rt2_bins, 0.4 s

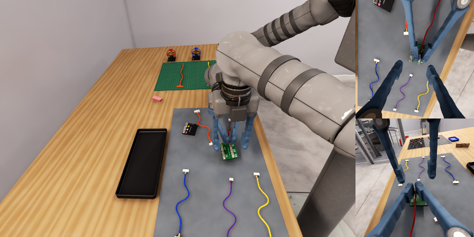R 499 0 65, 14 92 -36, 99 -14 0, 2. L 513 34 85, -1 -4 -100, -99 15 0, 60. Camera 684 427 501, -7 -79 -61, -98 15 -8

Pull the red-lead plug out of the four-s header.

0 126 117 151 128 128 128 254 128 128 128 128 128 128 131
